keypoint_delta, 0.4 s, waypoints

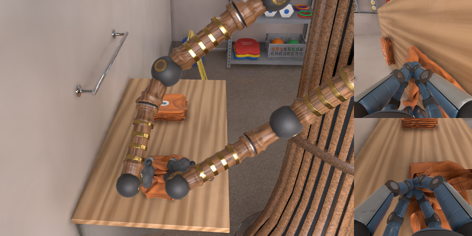R -166 1006 1098, 7 50 86, 68 61 -41, 0, tips 0 -8 180, 13 -3 177, -1 11 178, -9 1 181. L -3 1006 1084, 8 50 86, 67 61 -42, 0, tips 0 6 182, 8 -4 183, 0 -13 178, -10 -2 181. Base. Camera 1080, -2 57 82, 100 3 0

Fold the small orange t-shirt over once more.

R495503484501499501501499502t500527482i469504477m501466475r537499470 L500504483497493504503499500t500469480i458504469m501533476r539502470 B500500500
